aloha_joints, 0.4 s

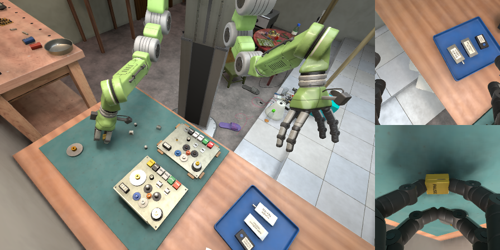R joints -9 3 59 39 13 -109 8, 617 -210 882, 24 -35 -91, 83 56 0, 20, tips 18 -18 146, 18 18 145, -18 5 141, -18 -5 142. L joints 32 -17 83 74 42 -124 135, 509 469 1120, 53 36 -77, 56 -83 0, 126, tips 18 74 147, 18 -74 147, -18 -74 147, -18 74 147. Torso joints 713. Base. Camera 886 219 1518, -58 -16 -80, -35 93 8
[0.550, -0.295, 1.454, 1.284, 0.727, -2.170, 2.362, 1.00, 0.018, 0.074, 0.147, 0.018, -0.074, 0.147, -0.018, -0.074, 0.147, -0.018, 0.074, 0.147, -0.157, 0.050, 1.038, 0.683, 0.224, -1.911, 0.142, 0.16, 0.018, -0.018, 0.146, 0.018, 0.018, 0.145, -0.018, 0.005, 0.141, -0.018, -0.005, 0.142, 0.713, 0.000, 0.000, 0.000]

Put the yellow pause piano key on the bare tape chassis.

[0.550, -0.295, 1.454, 1.284, 0.727, -2.169, 2.362, 1.00, 0.018, 0.074, 0.147, 0.018, -0.074, 0.147, -0.018, -0.074, 0.147, -0.018, 0.074, 0.147, -0.306, 0.014, 1.173, 0.612, 0.306, -2.150, 0.566, 0.04, 0.018, 0.007, 0.134, 0.018, -0.016, 0.127, -0.018, -0.015, 0.129, -0.018, 0.015, 0.129, 0.713, 0.000, 0.000, 0.000]
